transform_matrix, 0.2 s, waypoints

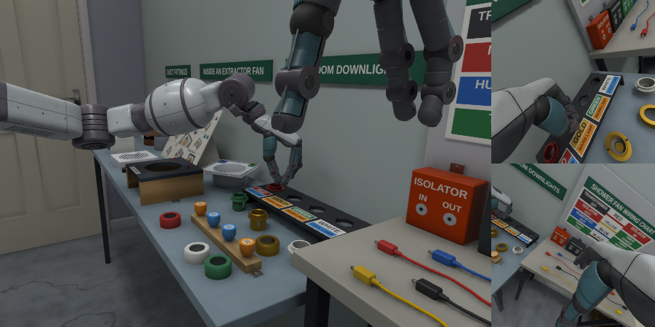R 552 -369 356, 0 0 -100, 100 0 0, 119, tips 21 -14 152, 30 130 154, 6 130 155. L 841 120 120, 2 0 -100, -84 54 -2, 0, tips 22 -49 153, 30 -66 155, 6 -65 154. Base. Camera 332 -561 379, 49 83 -25, 86 -50 1
right matrix: 0.000 1.000 -0.002 0.552 1.000 0.000 -0.001 -0.369 -0.001 -0.002 -1.000 0.356; gripper: 0.119; thumb: 0.021 -0.014 0.152; index: 0.030 0.130 0.154; middle: 0.006 0.130 0.155
left matrix: -0.537 -0.843 0.019 0.841 -0.843 0.537 0.001 0.120 -0.011 -0.015 -1.000 0.120; gripper: 0.000; thumb: 0.022 -0.049 0.153; index: 0.030 -0.066 0.155; middle: 0.006 -0.065 0.154
base: 0.000 0.000 0.000

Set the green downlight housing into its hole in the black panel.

left matrix: -0.566 -0.824 0.019 0.838 -0.824 0.566 0.000 0.125 -0.011 -0.015 -1.000 0.120; gripper: 0.005; thumb: 0.022 -0.043 0.153; index: 0.030 -0.073 0.155; middle: 0.005 -0.072 0.155
